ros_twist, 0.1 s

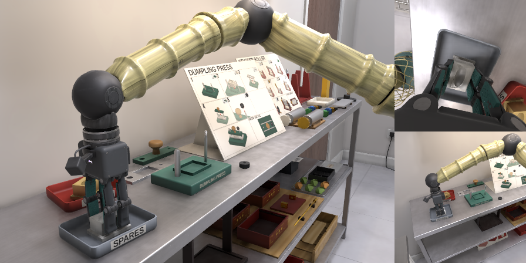R 748 198 36, -1 0 -100, 90 -44 -1, 39. Camera 420 768 373, 25 -93 -26, -97 -26 -1

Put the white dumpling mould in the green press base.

twist: {linear: {x: -0.007, y: -0.012, z: 0.100}, angular: {x: 0.00, y: 0.00, z: 0.00}}
gripper: {position: 0.029}
